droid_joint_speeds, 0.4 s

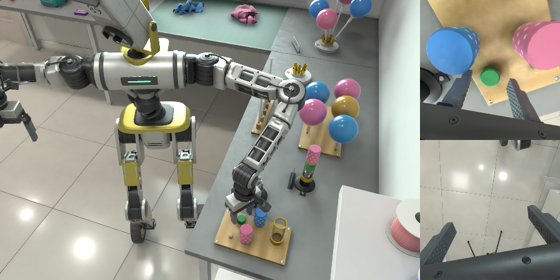R joints 71 90 -41 125 -72 114 -141, 283 -370 318, 0 0 -100, 0 100 0, 110. L joints 91 63 -119 104 -97 62 74, 403 326 43, 0 0 -100, 53 -85 0, 54. Torso joints 421. Base. Camera 1044 206 1030, -72 2 -70, 3 100 -1

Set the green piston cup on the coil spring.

[0.00, 0.00, 0.00, 0.00, 0.00, 0.00, 0.00, 0.00, -0.09, -0.04, -0.01, -0.07, -0.03, -0.09, 0.00, 0.51, 0.000, 0.000, 0.000, 0.000]
